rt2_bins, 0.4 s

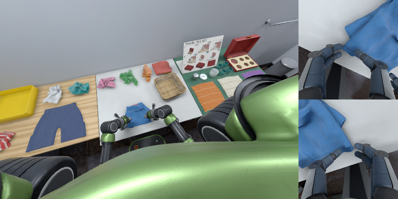R 306 -97 839, 8 0 -100, -32 -95 -3, 30, tips 0 -24 145, 12 23 147, -12 23 147. L 311 111 841, 7 -1 -100, 48 -88 4, 30, tips 0 24 145, 12 -23 146, -12 -23 147. Base. Camera 90 -17 1658, 42 -12 -90, -27 -96 0

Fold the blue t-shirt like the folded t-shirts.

0 125 128 106 127 131 122 193 128 128 128 128 128 128 128 128 128 124 128 105 130 130 115 194 128 128 128 128 128 128 128 128 128 128 128 128
